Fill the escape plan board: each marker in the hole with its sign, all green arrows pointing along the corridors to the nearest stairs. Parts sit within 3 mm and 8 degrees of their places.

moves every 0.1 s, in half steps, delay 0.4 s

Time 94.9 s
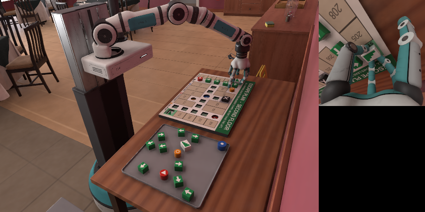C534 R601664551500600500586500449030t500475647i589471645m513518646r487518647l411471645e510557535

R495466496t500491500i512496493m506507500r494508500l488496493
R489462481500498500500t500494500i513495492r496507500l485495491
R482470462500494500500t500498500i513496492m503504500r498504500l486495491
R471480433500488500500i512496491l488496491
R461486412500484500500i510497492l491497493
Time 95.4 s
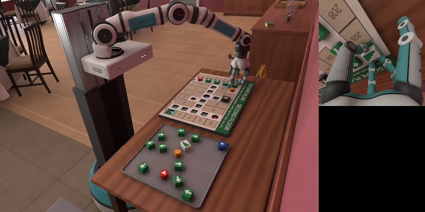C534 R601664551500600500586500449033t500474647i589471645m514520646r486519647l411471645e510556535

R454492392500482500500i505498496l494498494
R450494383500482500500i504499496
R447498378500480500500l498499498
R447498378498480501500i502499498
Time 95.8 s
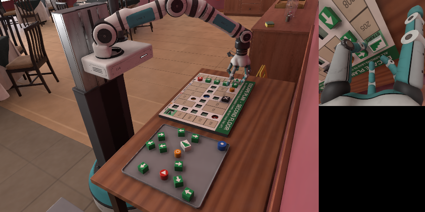C534 R597658543500600500588500453048t500467647i606466635m519526646r481526647l394465635e508546531

R448498379498480501500
R448496379498480501500l498500498
R447496378500480500500
R447498378500480500500l499500499
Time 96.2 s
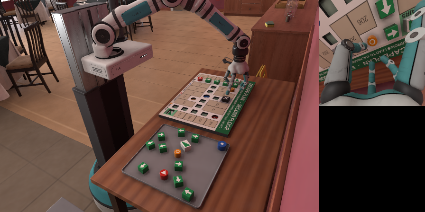C534 R587657518501600500594499466048t500468647i611464630m519526646r481526647l391464632e504533519

R448498379498480501500l497499497
R450498378498480501500l497499497
R450496378498480501500
R448498379500480500500
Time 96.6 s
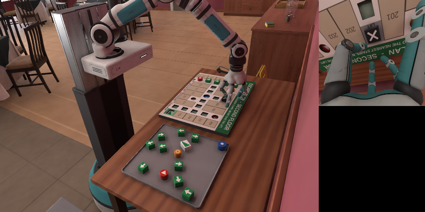C534 R578657495500600500598500479048t500468647i613463629m519526646r481526647l388464630e500527505

R448498379500480500500
R447498378498480501500
R448498379498480501500
R450498383498480501500
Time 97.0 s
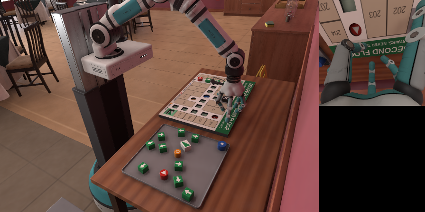C534 R566657466500600500600500497049t500468647i613463629m519526646r481526647l388464630e495525492

R456502396500484500500
R463508415499486498500
R475514443497490499500
R486518469
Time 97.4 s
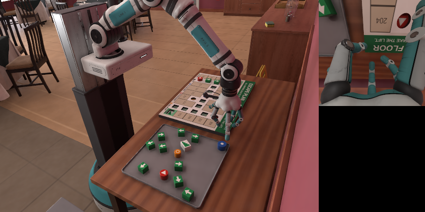C534 R555657439500600501599500512049t500468647i613463629m519526646r481526647l388464630e489526479

R494512487
R495504496500500500500
hold
hold
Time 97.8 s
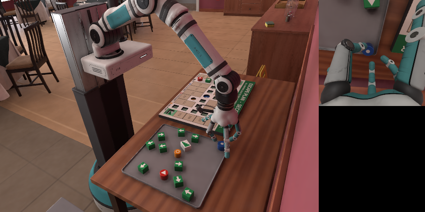C534 R547659421500600500597500523048t500468647i613463629m519526646r481526647l388464630e486531470

R500510500t500502500m499499500r501498500l499500499
R501522502t500505500m498497500r503496500
R500522500t500505500r503496500
R498512501t500505500m498497500r503496500l498499498
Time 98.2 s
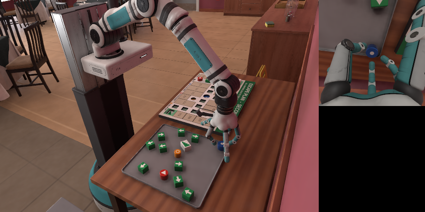C534 R546661419500600500597500523048t500468647i613463629m519526646r481526647l388464630e486532468

R496506500t500505500m497497500r503495500
R498500501t500505500m497497500r503496500
R497488499t500505500m497497501r503495500
R498474501t500500499m498496500r500500499
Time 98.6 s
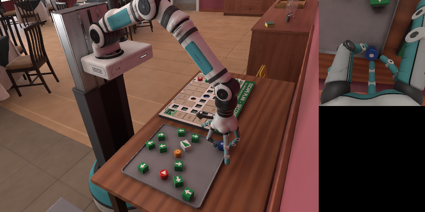C534 R547664419500600500597500523042t500472647i613463629m518524646r483523647l390464632e487535468

R497460499t500499499m497496500
R498454501t500504498m499498499r503496498
R497466499t500509497i498501502m498498498r505494498l501500500
Rt500510497i494502505m498497498r505493498l504501504
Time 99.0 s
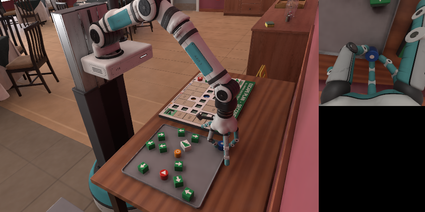C534 R547665419500600500597500523034t500476647i613463629m515521647r486520648l388464630e487535468

R497498499i494502505m497496497l507502506
Ri494502505m497495497r504492496l506502505
R498496504t500509496i494502505m496494497r504491496l505502504
R498492520500498500500t500510495i494502505m495493497r505490495l504502503
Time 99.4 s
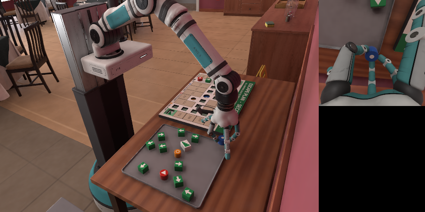C534 R547657419500600500597500523032t500476647i612463629m514520647r486520647l389464631e485530469

R497486542t500511495i494502504l503501502
R498486571500496500500i494502504l504501503
R500490596502492499500i494502504l505501503
R499494615502490499500i494502504l504501502
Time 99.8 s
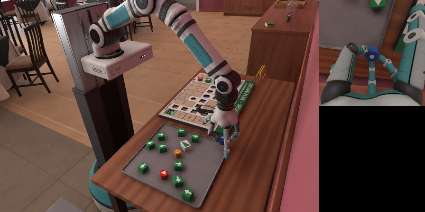C534 R547657419500600500597500523031t500477647i605466636m514520646r487520647l396466637e485530469

R498496625502490499500l501500501
R497498630502490499500i498501501l502501501
R497498630502490499500r505490495l503501502
R499498629502490499500t500512495m495493496r506489495l502501501
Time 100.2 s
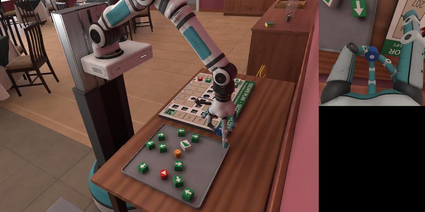C534 R547655434500600500596500527031t500477647i598468641m514520646r486520647l401468640e485523476

R499498629502490499500t500511495i498500501r505490495l502501501
R497498630504490500500t500512494r506489495
R497498630504490500500t500511495i498501501m496494497r505490495l502501501
R498498628502490499500t500512494m495493496r506489494
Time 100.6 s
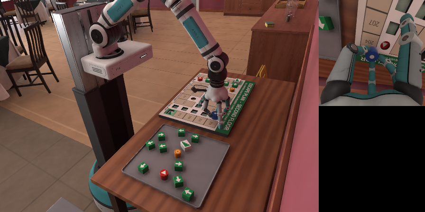C534 R547654461501600501594499534031t500477647i594470643m514520646r486519647l404469642e486514490

R498498625502490499500t500513494m495492496r507488494l502501501
R497500611502492499500t500512494i499500500m495493496r506489494
R498504590503492498500t500513493m495492495r507488494
R497510558t500514492i498500500m494491495r508487493l502500500
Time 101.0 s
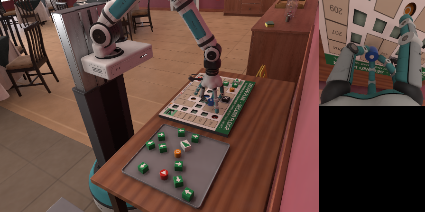C534 R547655490501600502591498541031t500477647i592470644m513520646r486519647l406470643e487510503

R496514533503498501500t500513493m495492496r507488494
R498508515t500512495i499501501m495493497r506489495l502500501
Rt500510495m496494497r505490495
hold
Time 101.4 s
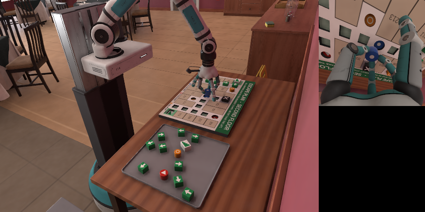C534 R547655514502600502588497547031t500477647i591471645m513520646r486519647l408470644e488509516

Ri499500500
Rt500511495
hold
hold
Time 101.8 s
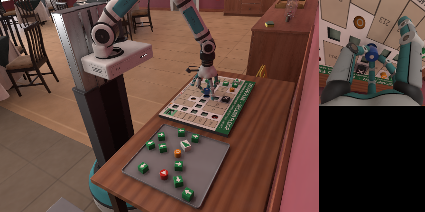C534 R547657519501600503588497547031t500477647i590471645m514520646r486519647l410471645e489510518

R498498497
hold
R497498499
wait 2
R498508501496500500500
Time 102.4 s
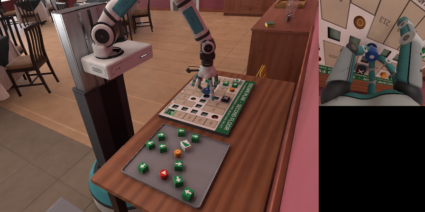C534 R547657518501600504588497547031t500477647i589471645m513520646r486519647l411471645e489510518

R499518503492500502500
R498518504
R498512501
R497508499
R497508499
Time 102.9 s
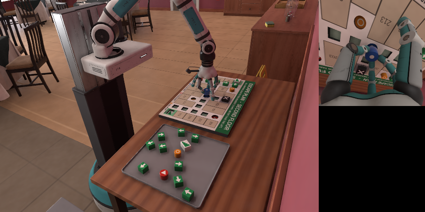C534 R547658518501600502588498548031t500477647i589471645m513520646r486519647l411471645e490511518

R497510499
R497514499
hold
R497502499
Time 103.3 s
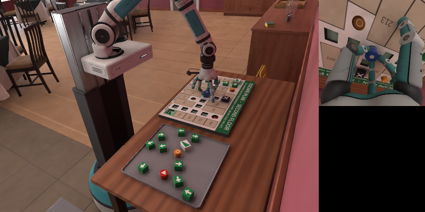C534 R547662519500600500588500547031t500477647i589471645m513520646r486519647l411471645e492513519

hold
hold
Rt500508497m498495498r504493497
R497500499t500503499m499498499r501497499
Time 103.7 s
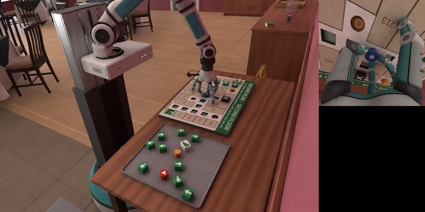C534 R547664519500600500588500547031t500477647i589471645m513519646r486519647l411471645e493515519

Rt500500499m500501500r500501500
Rt500500499m500501500
Rt500499500m500501500r499501500
R497496499t500499500m501501500
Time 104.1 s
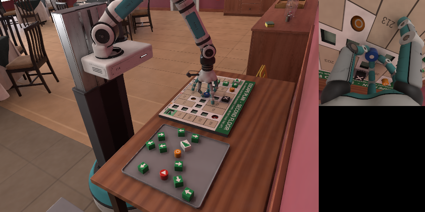C534 R547664519500600500588500547031t500477647i589471645m514519646r486519647l411471645e493515519

R497482499t500497500m502503500r498502500
R496468498t500494500i508497496m504505500r496505499l492498496
R492464484500496500500i513496493r497504499l487496492
R487470463500490500500i513496492m502502500l487496492
R482480439500484500500i513496491l487496491
R472488419500480500500i511496492l488496491
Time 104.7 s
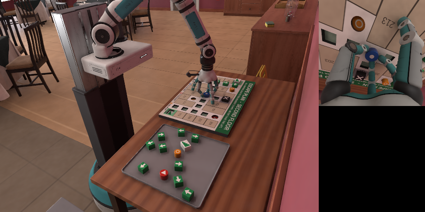C534 R547663519500600500588500547036t500474647i589471645m515522646r484521648l411471645e493514519

R469494402500476500500i509497493
R465498392500474500500i505498495l495498496
R463498389498472501500i503499497
R462496387498472501500
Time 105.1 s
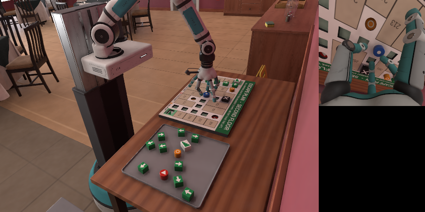C534 R545657511500600500585500553046t500469647i603467637m518525646r482525647l396466637e489510515

R462498387498472501500
R464498386499472498500l499500499
R465498388499472498500
R463498389498472501500
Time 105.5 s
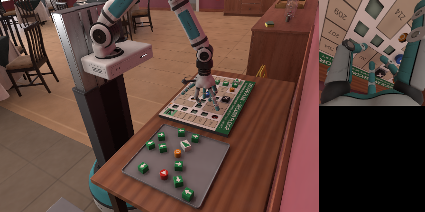C534 R538657489500600501573499569046t500469647i611464630m518525646r482525647l389464630e485508503

R463498389498472501500
R464500391498472501500
R468502405497476499500
R474508422497482499500
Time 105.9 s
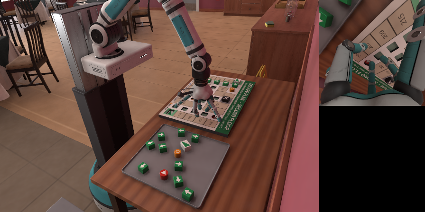C534 R531657464501600501557499582046t500469647i613463629m518525646r482525647l388463629e480509489

R482514448498488501500
R490518471500492500500
R494514490
hold
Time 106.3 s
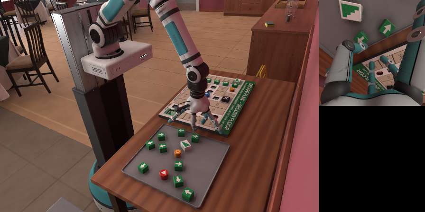C534 R523657441500600501539499592046t500469647i613463629m518525646r482525647l387463629e476512478

R497498499
hold
R498500501t500503499m500499500r501499500
R500512500t500506499m498496500r503496500
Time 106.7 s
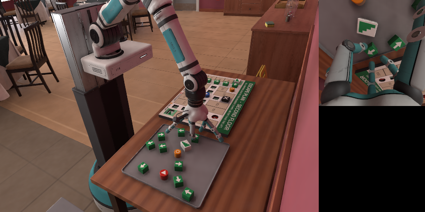C534 R521661433500600501533499595046t500469647i613463629m518525646r482525647l387463629e476515473

R500524500t500506500
R500520500t500504500m497496500r503496500
R498512501t500504500m497496500r503496500
Rt500505500r503496500
Rt500501500m497496500r503496500
